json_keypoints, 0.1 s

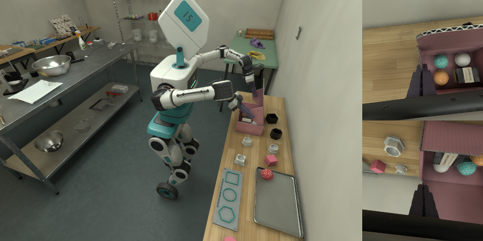R 521 32 144, 81 -3 -58, 5 100 2, 3. L 527 251 167, 45 1 -89, 5 -100 1, 3. Base. Camera 412 -918 852, -27 71 -65, 94 34 -3
{"right": {"points": [423.2, 35.7, 213.6, 520.1, 20.7, 143.4, 521.2, 43.2, 143.8]}, "left": {"points": [473.5, 249.2, 273.9, 527.7, 239.4, 166.6, 526.6, 261.9, 166.4]}, "base": [0.0, 0.0, 0.000]}

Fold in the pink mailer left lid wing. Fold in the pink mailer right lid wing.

{"right": {"points": [404.6, 36.1, 179.5, 511.8, 20.2, 126.7, 512.9, 43.3, 127.1]}, "left": {"points": [443.2, 249.8, 248.5, 514.3, 239.5, 151.7, 513.2, 262.6, 151.2]}, "base": [0.0, 0.1, 0.000]}
